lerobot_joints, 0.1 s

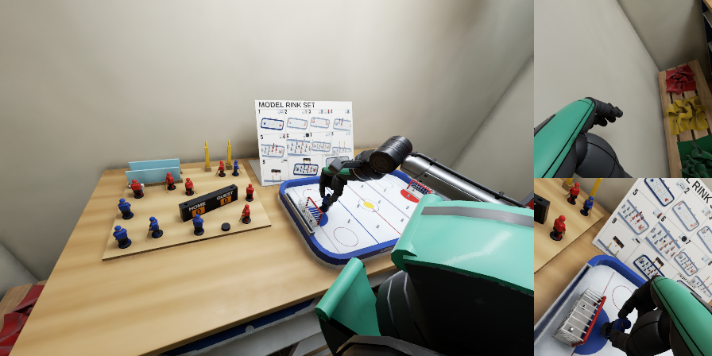R joints 110 137 -96 134 69 -63 27, 288 -521 89, 1 -1 -100, 89 -45 1, 8, tips 15 32 124, 15 64 125, 7 45 62, -10 43 56, -22 42 51. L joints -35 61 86 126 89 -97 7, 314 463 233, 0 0 -100, -100 0 0, 96, tips 15 12 123, 21 -106 124, 4 -106 125, -13 -107 122, -28 -104 102. Torso joints 229. Base. Head -46 29. Camera 127 -65 438, 54 -63 -56, -71 -70 10
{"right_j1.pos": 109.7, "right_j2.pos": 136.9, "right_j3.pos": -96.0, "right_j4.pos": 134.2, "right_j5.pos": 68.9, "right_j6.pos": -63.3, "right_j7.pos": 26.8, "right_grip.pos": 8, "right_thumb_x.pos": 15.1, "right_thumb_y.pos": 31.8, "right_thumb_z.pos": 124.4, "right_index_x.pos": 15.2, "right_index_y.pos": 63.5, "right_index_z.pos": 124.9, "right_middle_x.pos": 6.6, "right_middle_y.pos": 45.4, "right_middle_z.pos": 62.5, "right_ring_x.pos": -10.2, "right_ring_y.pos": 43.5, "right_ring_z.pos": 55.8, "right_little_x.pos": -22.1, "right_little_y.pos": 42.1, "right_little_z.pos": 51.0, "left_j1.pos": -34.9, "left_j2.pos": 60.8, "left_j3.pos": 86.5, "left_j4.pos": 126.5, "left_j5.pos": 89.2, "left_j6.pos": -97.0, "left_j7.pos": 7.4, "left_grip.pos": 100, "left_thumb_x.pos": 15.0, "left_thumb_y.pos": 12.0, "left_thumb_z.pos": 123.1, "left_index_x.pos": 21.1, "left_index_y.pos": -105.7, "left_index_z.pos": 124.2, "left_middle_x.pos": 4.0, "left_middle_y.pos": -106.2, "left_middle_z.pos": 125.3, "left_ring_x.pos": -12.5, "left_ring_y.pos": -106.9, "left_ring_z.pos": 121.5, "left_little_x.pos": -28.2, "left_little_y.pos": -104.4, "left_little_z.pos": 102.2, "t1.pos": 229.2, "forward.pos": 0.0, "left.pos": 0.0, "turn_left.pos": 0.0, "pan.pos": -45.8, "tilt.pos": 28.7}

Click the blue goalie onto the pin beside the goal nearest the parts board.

{"right_j1.pos": 109.2, "right_j2.pos": 136.8, "right_j3.pos": -96.9, "right_j4.pos": 134.7, "right_j5.pos": 67.3, "right_j6.pos": -62.9, "right_j7.pos": 28.2, "right_grip.pos": 0, "right_thumb_x.pos": 16.3, "right_thumb_y.pos": 47.0, "right_thumb_z.pos": 119.8, "right_index_x.pos": 17.0, "right_index_y.pos": 49.2, "right_index_z.pos": 120.4, "right_middle_x.pos": 6.6, "right_middle_y.pos": 45.4, "right_middle_z.pos": 62.5, "right_ring_x.pos": -10.3, "right_ring_y.pos": 43.7, "right_ring_z.pos": 55.5, "right_little_x.pos": -21.4, "right_little_y.pos": 41.3, "right_little_z.pos": 50.8, "left_j1.pos": -34.9, "left_j2.pos": 60.8, "left_j3.pos": 86.5, "left_j4.pos": 126.5, "left_j5.pos": 89.2, "left_j6.pos": -97.0, "left_j7.pos": 7.4, "left_grip.pos": 100, "left_thumb_x.pos": 15.0, "left_thumb_y.pos": 12.0, "left_thumb_z.pos": 123.1, "left_index_x.pos": 21.1, "left_index_y.pos": -105.7, "left_index_z.pos": 124.2, "left_middle_x.pos": 4.0, "left_middle_y.pos": -106.2, "left_middle_z.pos": 125.3, "left_ring_x.pos": -12.5, "left_ring_y.pos": -106.9, "left_ring_z.pos": 121.5, "left_little_x.pos": -28.2, "left_little_y.pos": -104.4, "left_little_z.pos": 102.2, "t1.pos": 229.2, "forward.pos": 0.0, "left.pos": 0.1, "turn_left.pos": 0.0, "pan.pos": -45.6, "tilt.pos": 28.6}
